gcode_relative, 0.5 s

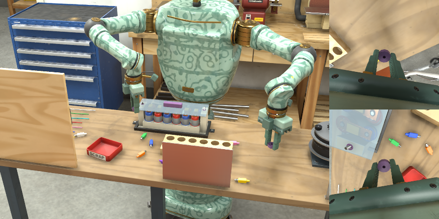R 483 -101 124, 0 0 -100, 68 73 0, 27. L 530 467 130, 1 1 -100, 52 86 1, 25. Base. Camera 1737 624 917, -79 -37 -49, -42 91 -1

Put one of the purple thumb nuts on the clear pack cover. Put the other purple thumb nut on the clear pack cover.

T1 G91 G1 X-76.2 Y-9.2 Z13.4 A0.0 B-0.4 C-32.3 S0.0
T2 G91 G1 X-68.2 Y-115.3 Z26.7 A0.1 B0.0 C-55.0 S0.0
